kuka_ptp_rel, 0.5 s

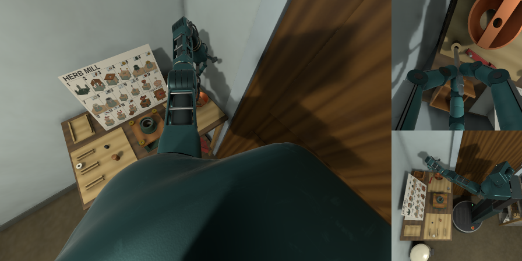R joints 31 73 31 -36 -86 -118, 586 -377 947, 0 0 -100, 10 99 0, 3, tips 0 -8 151, 11 7 152, -7 4 152. Torso joints 582. Base. Camera 83 -35 1456, 38 -25 -89, -55 -84 0

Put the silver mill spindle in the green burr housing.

PTP_REL {A1 0.02, A2 0.83, A3 -0.21, A4 0.03, A5 -0.49, A6 -0.38}
GRIP(14.2)
SET_torso({t1 40.9})
